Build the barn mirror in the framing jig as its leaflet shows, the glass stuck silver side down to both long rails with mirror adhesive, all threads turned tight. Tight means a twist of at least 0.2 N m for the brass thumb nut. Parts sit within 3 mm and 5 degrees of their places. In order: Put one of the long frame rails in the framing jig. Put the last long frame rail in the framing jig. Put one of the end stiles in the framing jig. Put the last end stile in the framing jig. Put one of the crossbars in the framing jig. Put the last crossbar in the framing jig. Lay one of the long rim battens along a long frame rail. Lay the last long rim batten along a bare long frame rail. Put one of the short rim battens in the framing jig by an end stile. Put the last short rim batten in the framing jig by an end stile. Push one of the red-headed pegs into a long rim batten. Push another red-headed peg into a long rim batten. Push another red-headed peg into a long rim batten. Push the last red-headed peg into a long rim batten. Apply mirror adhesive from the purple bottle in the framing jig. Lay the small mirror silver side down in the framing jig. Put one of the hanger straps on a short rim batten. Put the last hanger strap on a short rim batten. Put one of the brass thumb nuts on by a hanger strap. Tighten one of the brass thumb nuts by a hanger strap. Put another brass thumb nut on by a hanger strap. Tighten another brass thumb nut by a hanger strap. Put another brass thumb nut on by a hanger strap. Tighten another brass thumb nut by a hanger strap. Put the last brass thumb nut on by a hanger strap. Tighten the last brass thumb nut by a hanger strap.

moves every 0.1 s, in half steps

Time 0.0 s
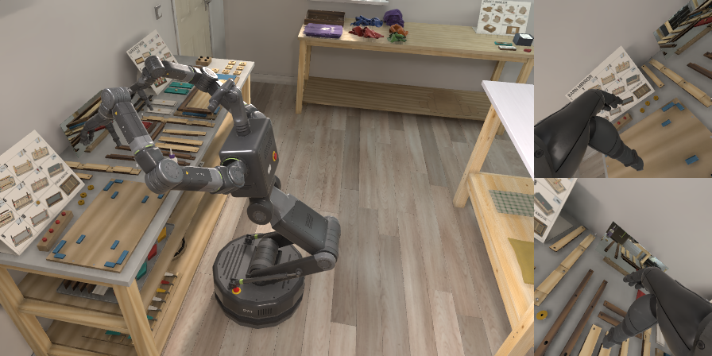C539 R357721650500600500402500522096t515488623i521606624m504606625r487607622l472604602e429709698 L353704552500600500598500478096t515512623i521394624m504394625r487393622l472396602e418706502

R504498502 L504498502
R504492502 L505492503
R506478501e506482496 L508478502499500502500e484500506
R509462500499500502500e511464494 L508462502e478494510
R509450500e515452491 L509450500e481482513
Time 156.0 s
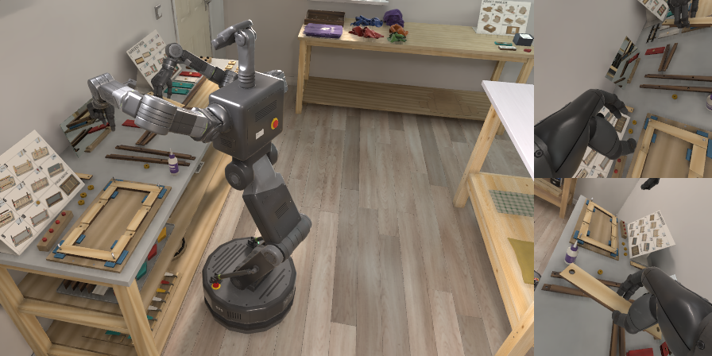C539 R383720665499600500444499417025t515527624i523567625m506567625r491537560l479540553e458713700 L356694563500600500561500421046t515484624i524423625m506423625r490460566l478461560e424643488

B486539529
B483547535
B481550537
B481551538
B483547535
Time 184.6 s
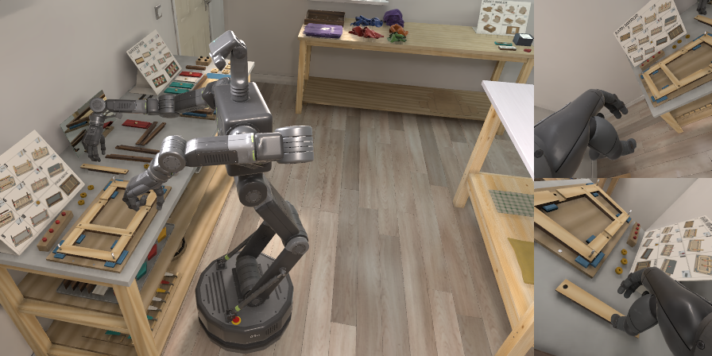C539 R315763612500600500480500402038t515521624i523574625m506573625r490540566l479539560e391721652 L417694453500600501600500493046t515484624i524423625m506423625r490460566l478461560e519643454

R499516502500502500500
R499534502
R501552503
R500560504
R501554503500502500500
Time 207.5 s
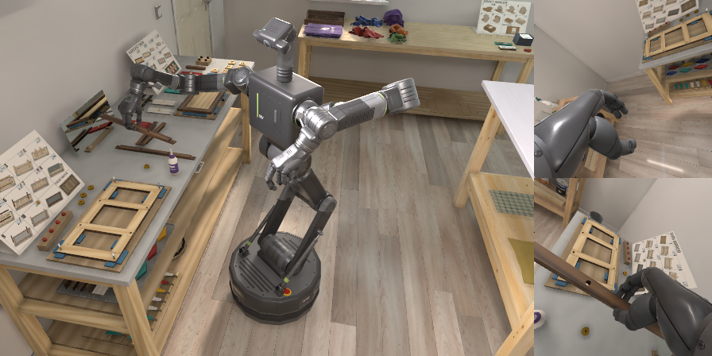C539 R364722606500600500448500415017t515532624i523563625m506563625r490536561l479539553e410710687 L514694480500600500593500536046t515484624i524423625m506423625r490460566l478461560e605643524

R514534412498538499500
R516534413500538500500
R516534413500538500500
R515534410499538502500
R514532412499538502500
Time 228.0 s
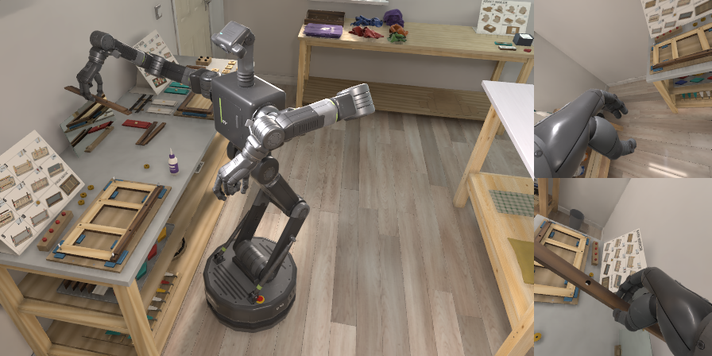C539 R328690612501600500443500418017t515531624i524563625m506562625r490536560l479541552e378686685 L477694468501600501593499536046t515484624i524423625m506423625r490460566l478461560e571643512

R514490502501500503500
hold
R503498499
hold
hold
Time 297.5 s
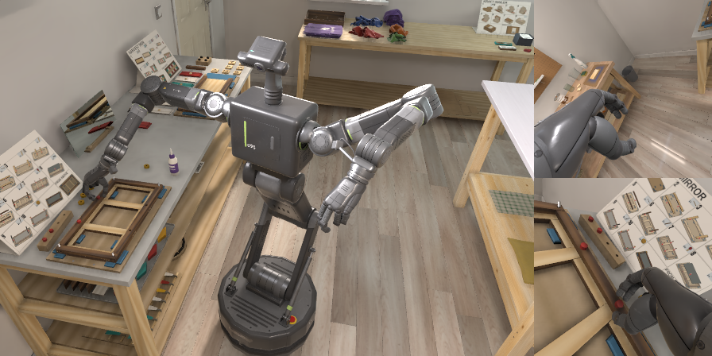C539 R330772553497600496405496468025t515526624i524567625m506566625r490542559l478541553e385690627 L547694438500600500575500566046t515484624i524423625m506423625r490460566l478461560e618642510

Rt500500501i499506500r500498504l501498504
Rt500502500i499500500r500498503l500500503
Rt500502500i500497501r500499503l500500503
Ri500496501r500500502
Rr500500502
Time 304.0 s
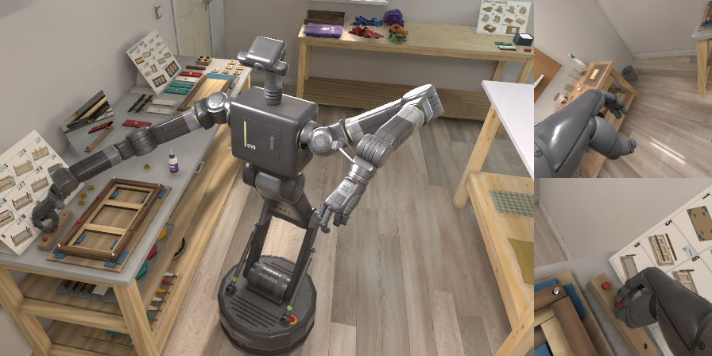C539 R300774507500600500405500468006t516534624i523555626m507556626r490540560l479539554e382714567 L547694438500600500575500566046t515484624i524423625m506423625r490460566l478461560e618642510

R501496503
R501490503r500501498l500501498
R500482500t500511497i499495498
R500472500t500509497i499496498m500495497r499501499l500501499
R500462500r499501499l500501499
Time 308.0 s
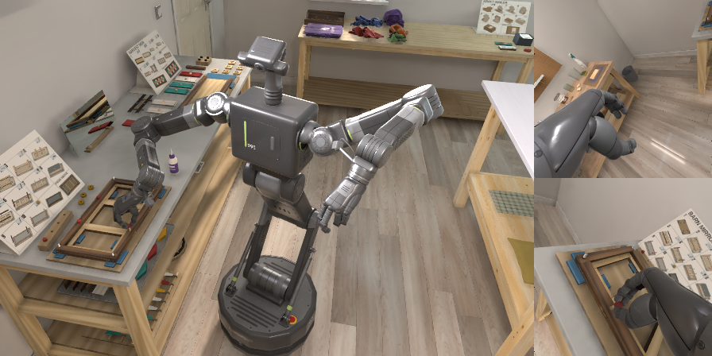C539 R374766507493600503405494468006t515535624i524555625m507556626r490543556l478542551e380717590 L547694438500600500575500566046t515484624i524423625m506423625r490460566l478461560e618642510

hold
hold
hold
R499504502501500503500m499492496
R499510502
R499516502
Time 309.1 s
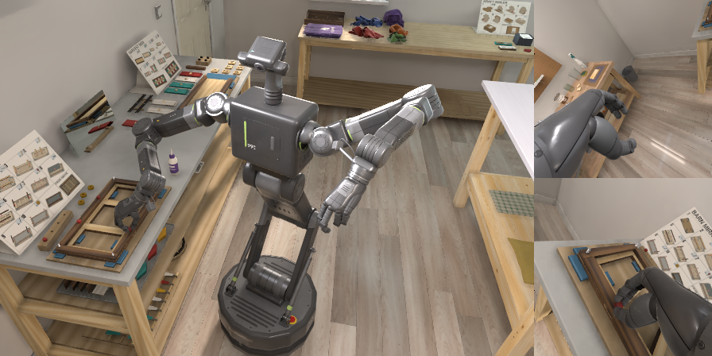C539 R374771507492600503406493468006t515534624i524554625m507556625r490543556l478542551e381719590 L547694438500600500575500566046t515484624i524423625m506423625r490460566l478461560e618642510

Rt500510497
Rt500511496i499496498m499494497
Rt500513496m499493497
Ri499495498
Rt500509498i499496499m500494498
Rt500503499i500499499m500498499
Rt500499500i500501500m500501500
Rt500499500i500501500
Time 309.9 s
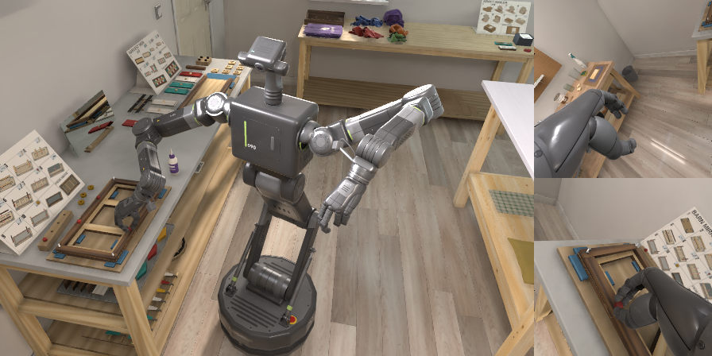C539 R374771507492600503406493468008t515533624i524556625m506557626r490543556l478542551e381719590 L547694438500600500575500566046t515484624i524423625m506423625r490460566l478461560e618642510

Rt500498500i500502500m500502500
Rt500497500i500502500m500502500
Rt500494500i500508500m500508500r500499501l500499501
Rt500490500i500511500m500509500r500499504
Ri500508500l501498505
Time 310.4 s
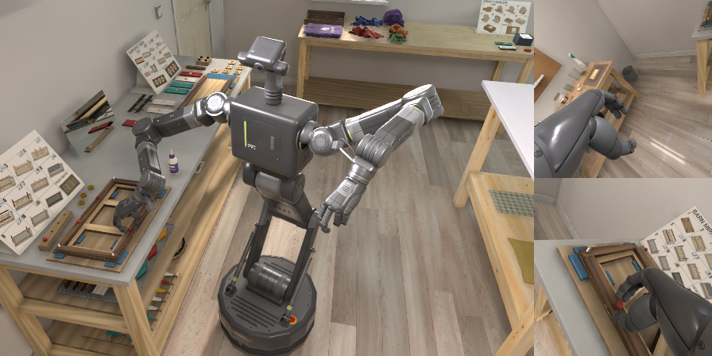C539 R374771507492600504406493468025t515525624i524565625m506566626r490542559l478541552e381719590 L547694438500600500575500566046t515484624i524423625m506423625r490460566l478461560e618642510

Rt500498500i500506500r500499507l501499503
Rt500502500r500499505l501499505
Rt500503500i499500500r500499504l500499504
Ri500499500l500499504
Rr500500502l500500502
R500496500r500500501
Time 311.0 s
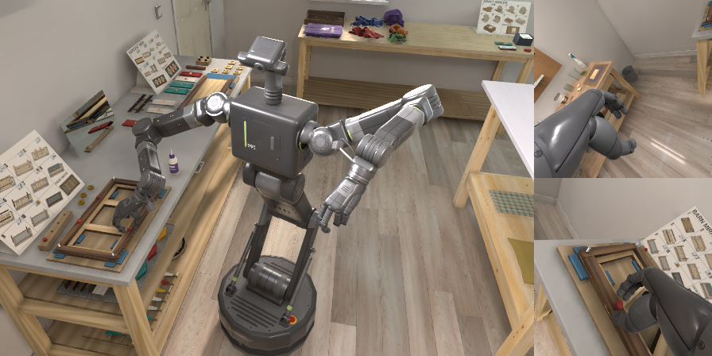C539 R374771507492600503406493468026t515526624i524568625m506567626r490540566l479539559e381719590 L547694438500600500575500566046t515484624i524423625m506423625r490460566l478461560e618642510

R498482499
R496466498499498502500
R487448494500496500500
R474434490500494500500
R453426483499492497500
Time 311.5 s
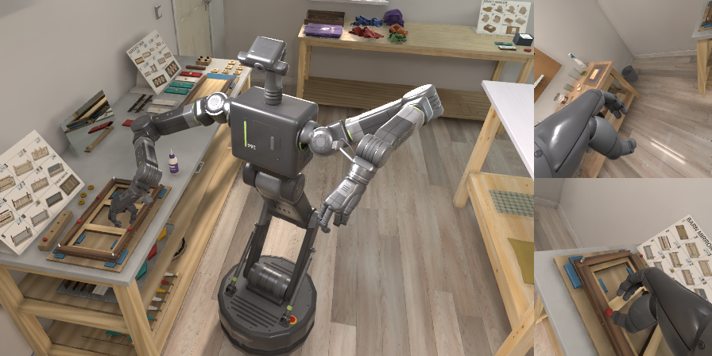C539 R371761506491600503407493465026t515526624i524567625m506567626r490540566l479539559e380715591 L547694438500600500575500566046t515484624i524423625m506423625r490460566l478461560e618642510

R437428480499490497500
R426430475500486496500e488462497
R424434474500486496500
R424432474499486497500
R425432472497486497500
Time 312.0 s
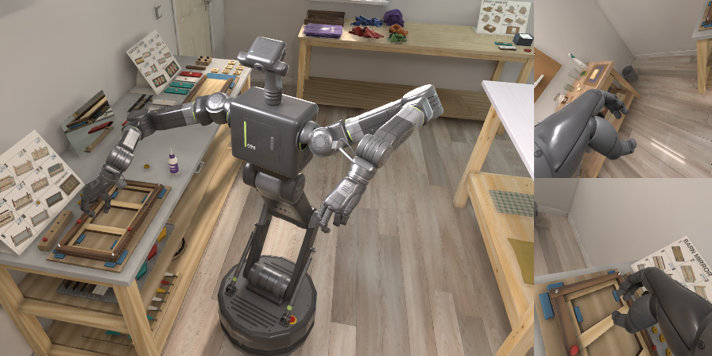C539 R353743500495600502411496455026t515526624i524567625m506568626r490540566l479539559e377707589 L547694438500600500575500566046t515484624i524423625m506423625r490460566l478461560e618643510

R427432473497486497500
R428434474499486497500
R441444480498488499500
R458460485498492499500
R479480493
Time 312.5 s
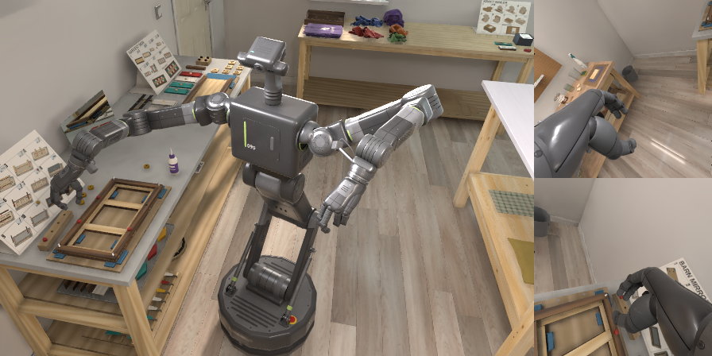C539 R337729494497600501416498445026t515526624i524567625m506568626r490540566l479539559e376701581 L547694438500600500575500566046t515484624i524423625m506423625r490460566l478461560e618643510

R492492498499498502500
hold
hold
B501500499
B506504494
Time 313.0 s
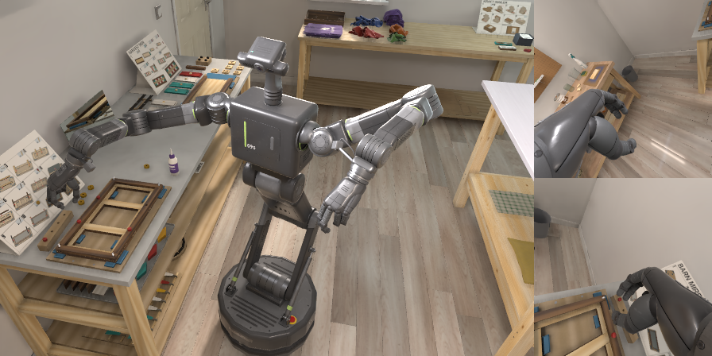C539 R335727494497600500417497444026t515526624i524567625m506568626r490540566l479539559e376701581 L547694438500600500575500566046t515484624i524423625m506423625r490460566l478461560e617643510

B516509485
B528516474
B539522464
B547526457
B553529452
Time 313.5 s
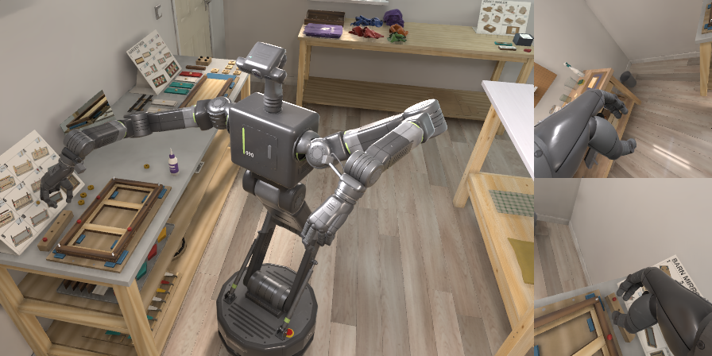C539 R329727493497600500412497453026t515526624i524567625m506568626r490540566l479539559e378701575 L533694416500600500582500558046t515484624i524423625m506423625r490460566l478461560e610643480

B557530448
B557530447
B554529450
R498500504 B548526455
B541523461
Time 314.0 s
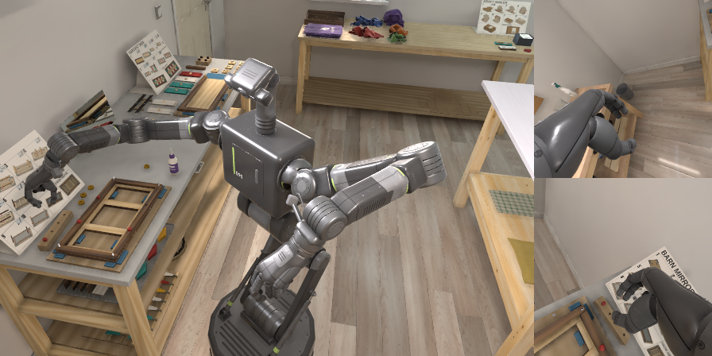C539 R316728494497600501405498470026t515526624i524567625m506568626r490540566l479539559e380701567 L502695381500600501591500541046t515484624i524423625m506423625r490460566l478461560e591643430

B531517471
B521512481
hold
hold
hold
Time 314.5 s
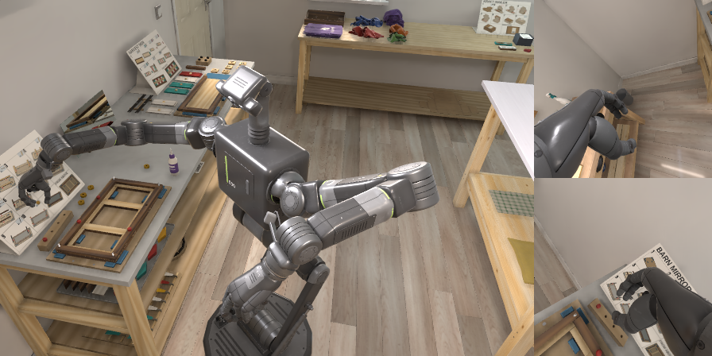C539 R312728495497600501403498476026t515526624i524567625m506568626r490540566l479539559e380701564 L491695371500600501593500536046t515484624i524423625m506423625r490460566l478461560e583643416

R489516506500498500500t500501500m500498499 B501500499
R473542496499496497500t500506499i499498500m500496499r500500499l500500499
R456570495499492497500t500501500i499500500m500499500r499500500l501500500
R446584502499490497500t500505499i500498499m500498499r500500499l500500499
R454588510499492497500t500498500i501499500m500501500r500500501l500500501
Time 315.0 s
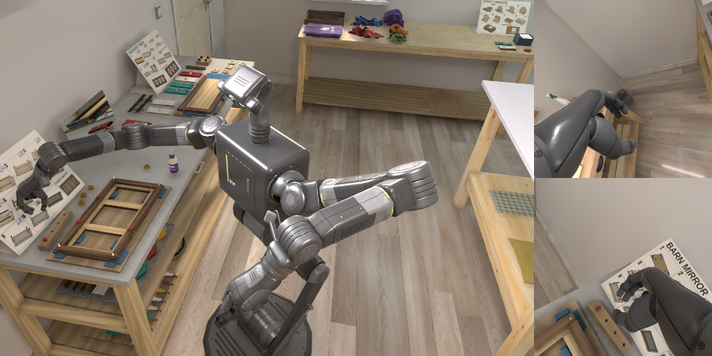C539 R303740496499600501404499471021t515529624i523566625m506565625r490540566l479539559e380705561 L490695370500600501593500536046t515484624i524423625m506423625r490460566l478461560e582643415

R469584510498494499500t500498501
R484568506i500500501
R495546502
R500522500
R500508500500500500500
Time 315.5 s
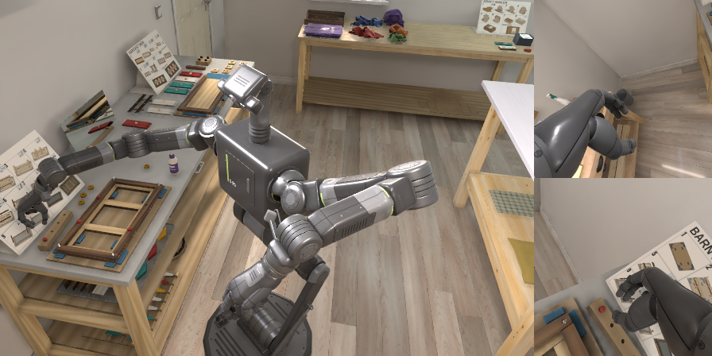C539 R299756497500600500405500469023t515527625i524566626m506566625r490540566l478539560e380711558 L490694371500600500593500536046t515484624i524423625m506423625r490460566l478461560e582643415

hold
hold
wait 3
R503498499
hold
hold
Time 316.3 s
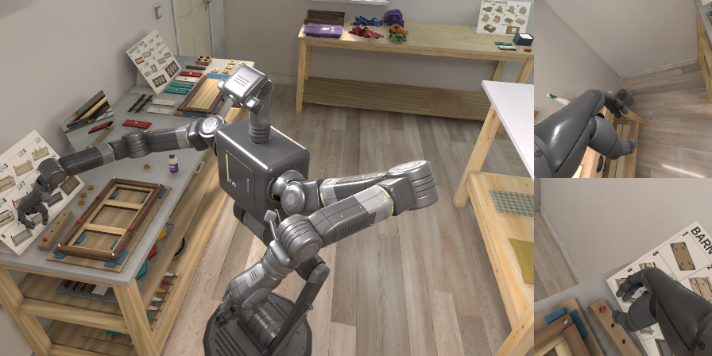C539 R299756497500600500405500468023t515527625i524566626m506566625r490540566l478539560e381711558 L491694371500600500593500536046t515484624i524423625m506423625r490460566l478461560e582643415

hold
R500514500
R500532500
R499554497
R500562496
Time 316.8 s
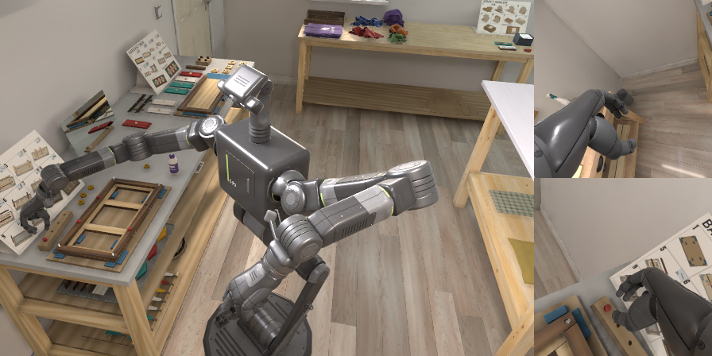C539 R299764497500600500405500469023t515527625i524566626m506566625r490540566l478539560e381713557 L491694371500600500593500536046t515484624i524423625m506423625r490460566l478461560e582643415

R501558498e504516491
R501544498
R500528500
R502520501
hold
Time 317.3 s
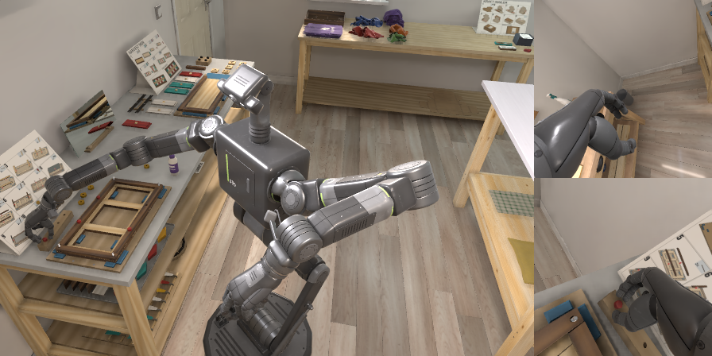C539 R299774496500600500405500469023t515527625i524566626m506566625r490540566l478539560e382717555 L490694371500600500593500536046t515484624i524423625m506423625r490460566l478461560e582643415

R500500500
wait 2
Rt500507500i500495500m500496501
hold
Rt500506500i500494500m500495500
Rt500506500i500494500m500494500
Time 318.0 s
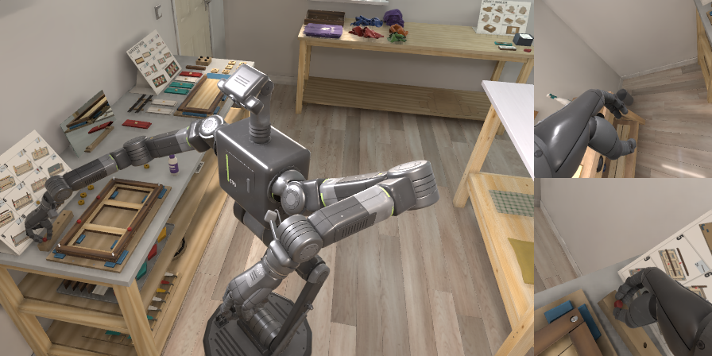C539 R299773496500600500405500469012t515533625i524560626m506561626r490540566l478539560e382717555 L491694371500600500593500536046t515484624i524423625m506423625r490460566l478461560e582643415

Rt500506500i500494500m500494500
Rt500502499i500497499m500494499
Rt500505498i500497499m500498499
Rt501510497i499495498m500497498r500500499l500500499
Rt501516496i498493498m500496498r500500497l501500497
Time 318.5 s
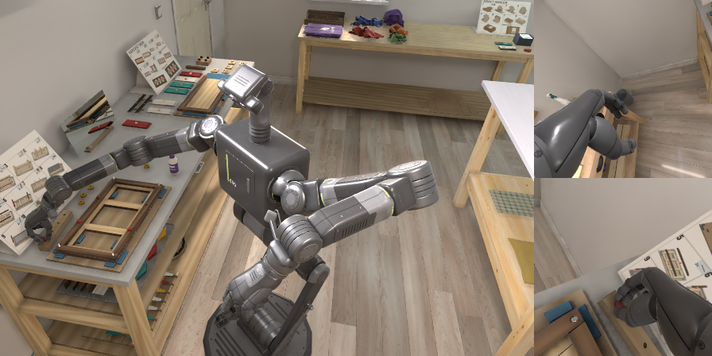C539 R299774496500600500405500469007t515535625i524557626m506557625r490540566l478539559e382717555 L491694371500600500593500536046t515484624i524423625m506423625r490460566l478461560e582643415

Rt501517494i498492497m500494497
Rt501516495r500500497l501501497
Rr500500497
Rt502515495r500500497l501500498
Rr500500497l500500498
hold
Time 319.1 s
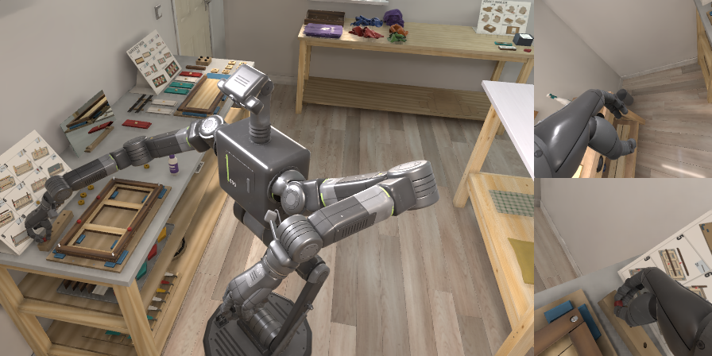C539 R299774496500600500405500469006t515536625i524557626m506557625r490540561l479540555e382717555 L491694371500600500593500536046t515484624i524423625m506423625r490460566l478461560e582643415

R500496500r500501497l500500498
R500490500
R500480500r500501498l500501498
R500472500
R500462500r499501499
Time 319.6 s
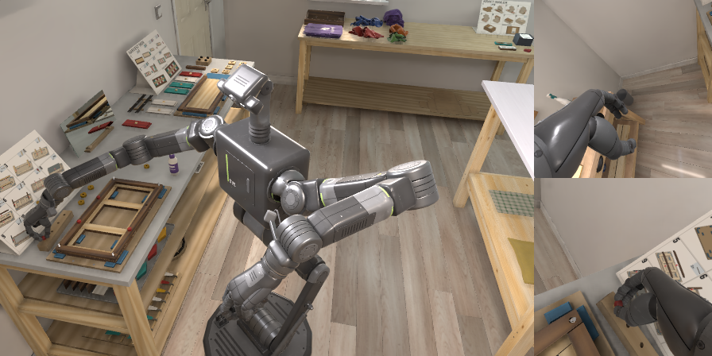C539 R299770496500600500405500469006t515536625i524557626m506557625r490541557l478541552e382716556 L490694371500600500593500536046t515484624i524423625m506423625r490460566l478461560e582643415

R500452500
R512436508r500501499l500501499
R529420518
R548412529
R563414536
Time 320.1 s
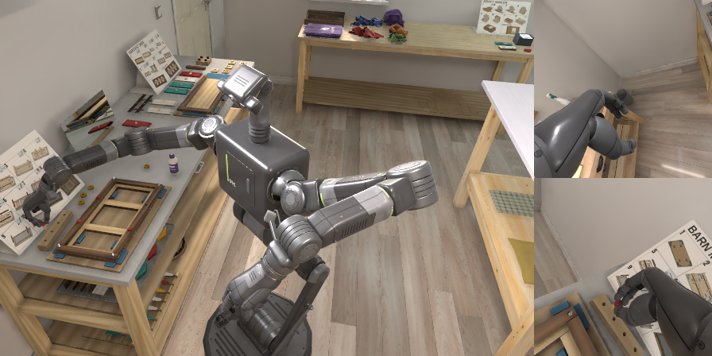C539 R304753499499600500405499469006t515536625i524557626m506557625r490542556l478542551e382710565 L490694371500600500593500536046t515484624i524423625m506423625r490460566l478461560e582643415

R568418540e518460576
R569418541
R570420539
R568420538499498497500
R572424540
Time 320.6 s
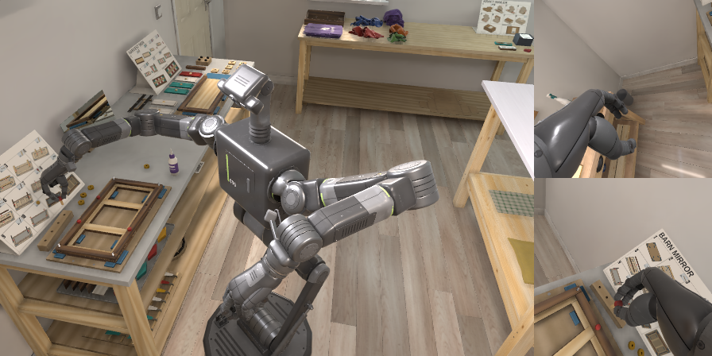C539 R322732509499600499405499468006t515536625i524557626m506557625r490542556l478542551e387700583 L491694371500600500593500536046t515484624i524423625m506423625r490460566l478461560e582643415

R578432545501496498500
R586450548501490498500
R590474553501486498500
R594500554499482497500
R593526552499478497500
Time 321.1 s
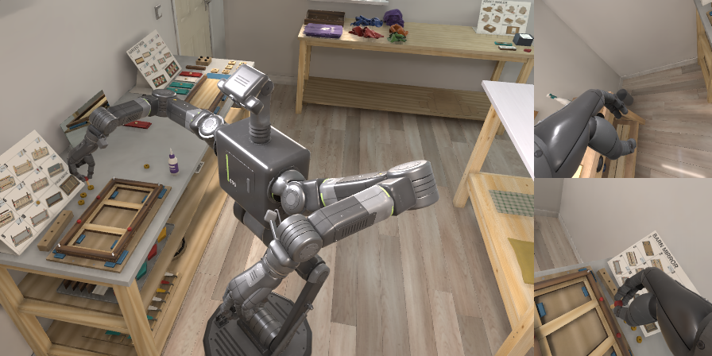C539 R345722523499600499409499460006t515536625i524557626m506557625r490542556l478542551e402688602 L491694371500600500593500536046t515484624i524423625m506423625r490460566l478461560e582643415

R585548546502474496500
R579562543501472498500e589438552
R574570541499472497500e583446540
R572574540499474497500e573456529
R569576541499474497500t503515495i498491497r499501499
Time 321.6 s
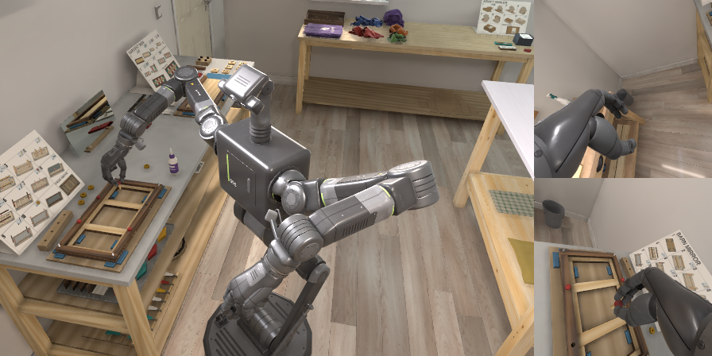C539 R364736533500600500419500441006t515536625i524557626m506557625r490542556l478542551e424673615 L491694371500600500593500536046t515484624i524423625m506423625r490460566l478461560e582643415

R568576540498474499500
R559578534500476500500
R546582524500482500500
R528576515500488500500
R513560506
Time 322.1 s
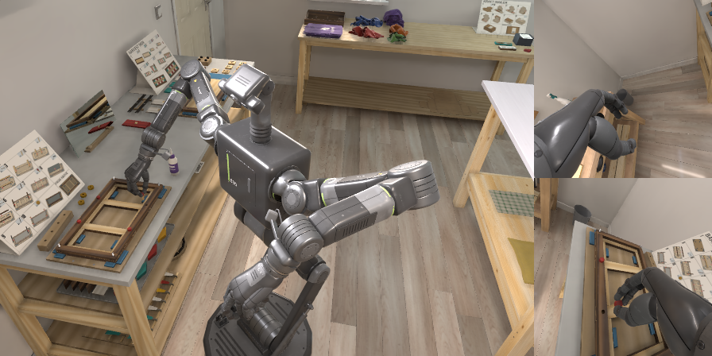C539 R380759542500600499433499425005t515536625i525557626m506557625r489543556l478542551e430669617 L491694371500600500593500536046t515484624i524423625m506423625r490460566l478461560e582643414

R504536502501498498500
hold
R500502500
hold
hold
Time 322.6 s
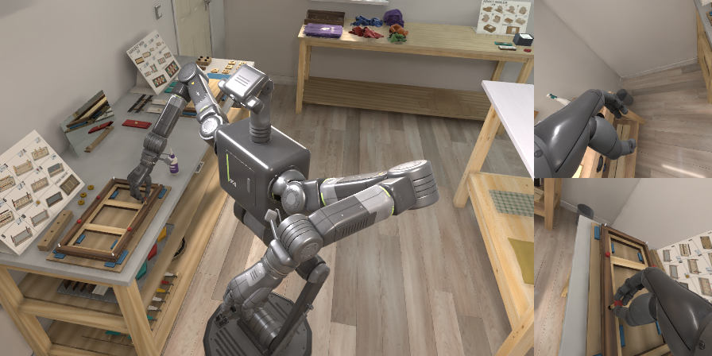C539 R381764543500600499434500425005t515536625i525557626m506557625r489543556l478542551e429671617 L491694371500600500593500536046t515484624i524423625m506423625r490460566l478461560e582643414

hold
hold
R495500497
hold
hold
hold
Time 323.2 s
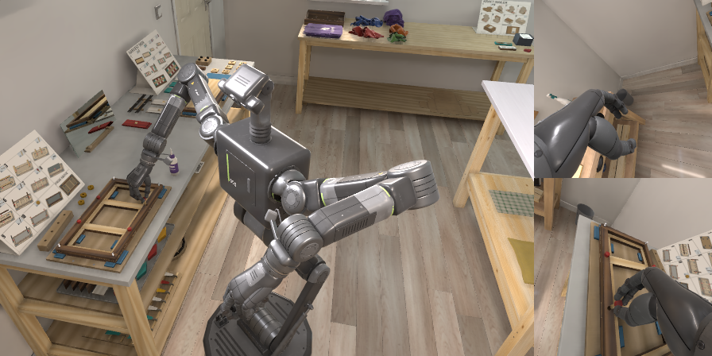C539 R380764543500600499434500425005t515536625i525557626m506557625r489543556l478542551e428671617 L491694371500600500593500536046t515484624i524423625m506423625r490460566l478461560e582643414

R500502500497500501500
R502506501
R502508501497502501500
R500508500
R498508499
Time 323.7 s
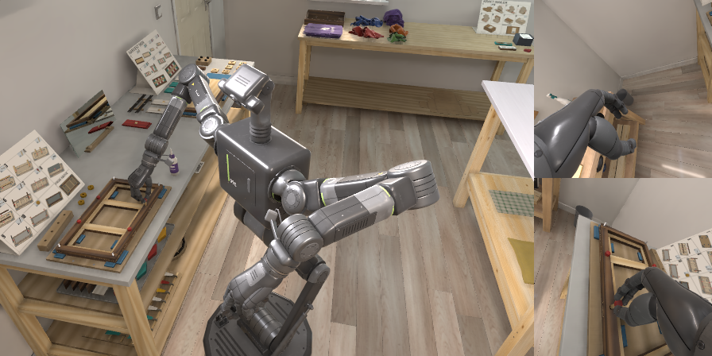C539 R381765543500600497433498425005t515536625i525557626m506557625r489543556l478542551e429673617 L491694371500600500593500536046t515484624i524423625m506423625r490460566l478461560e582643414

R498510499
R499508497
hold
hold
hold
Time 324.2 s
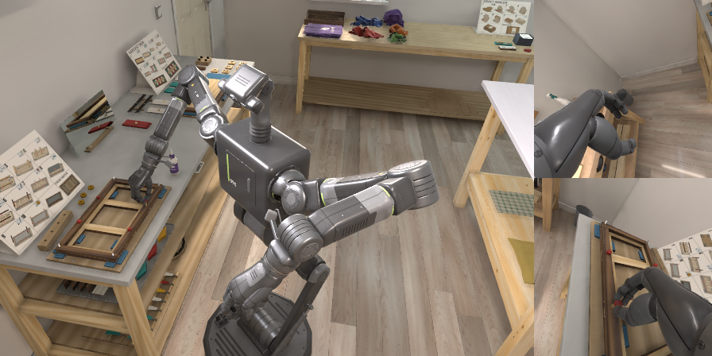C539 R381767543500600498433498425005t515536625i525557626m506556625r489543556l478542551e428674617 L491694371500600500593500536046t515484624i524423625m506423625r490460566l478461560e582643414

hold
R498504499501498498500
R498512499
R498516499
R498514499
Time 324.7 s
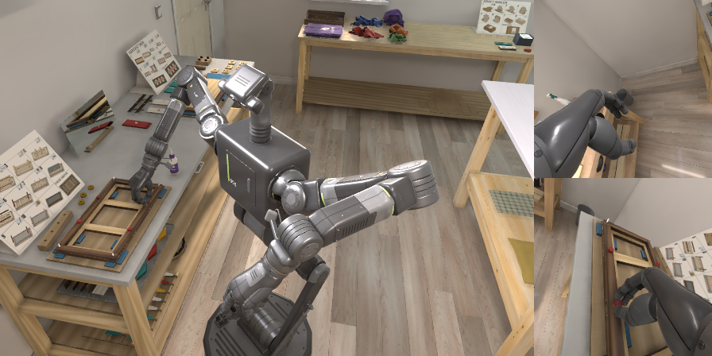C539 R381769543501600498434499425005t516536625i525557626m506556625r489543556l478542551e427675617 L491694371500600500593500536046t515484624i524423625m506423625r490460566l478461560e582643414

R498512499
R498510499
R499508497
R499506497
hold
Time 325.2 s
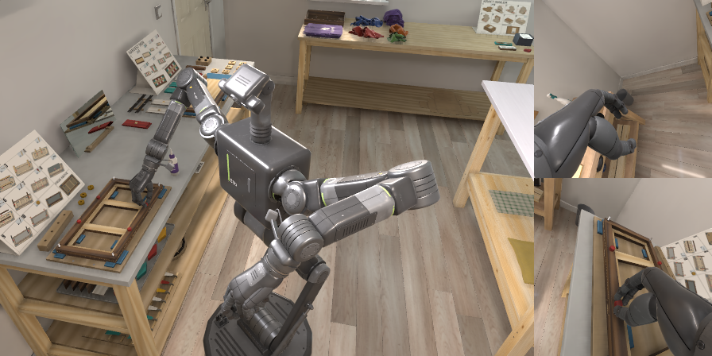C539 R381771543500600498434499425005t515536625i525557626m506556625r489543556l478542551e426676617 L491694371500600500593500536046t515484624i524423625m506423625r490460566l478461560e582643414

hold
R496500498
hold
R498500499
hold
hold
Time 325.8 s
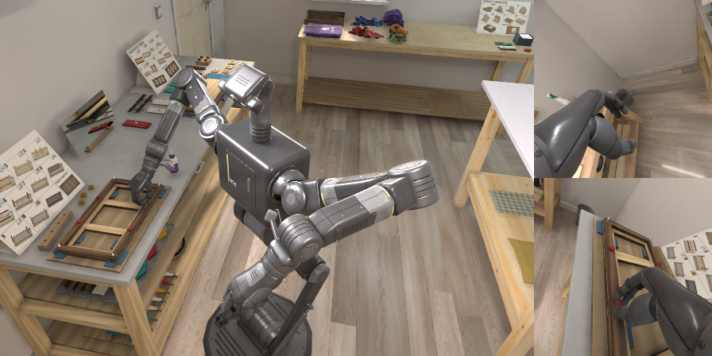C539 R381771543501600498434499425005t515536625i525557626m506556625r489543556l478542551e426676617 L491694371500600500593500536046t515484624i524423625m506423625r490460566l478461560e582643414

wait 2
Rt503515495i497490496
Rt503514496m499495498
Rt501507498i499495498m500498499
R499504497t500499500i501500500m501500500
Ri500501500m500501500
